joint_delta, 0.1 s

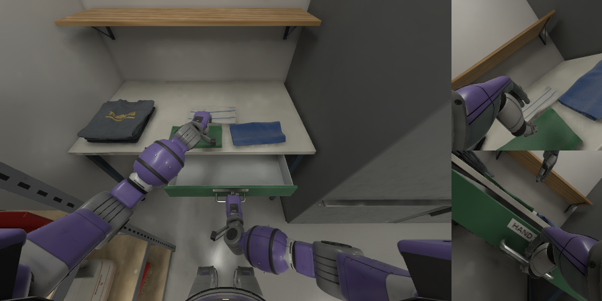R joints 21 15 -83 68 -56 -62 116, 338 -21 702, 44 0 -90, 90 0 44, 2, tips 15 39 123, 21 56 124, 4 57 124, -13 58 122. L joints 36 20 -40 86 -6 -41 43, 594 83 952, 47 -7 -88, -87 13 -48, 44, tips 15 -17 125, 21 -76 126, 4 -76 125, -13 -77 122. Torso joints 540. Base. Head 0 52. Camera 78 0 1428, 62 0 -78, 0 -100 0

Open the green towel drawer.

R489506498516497488495498t502525488i499487494m501495497r501494498 L499500500501499500500501t500500500i500500500m500501500r500501500 B500500500
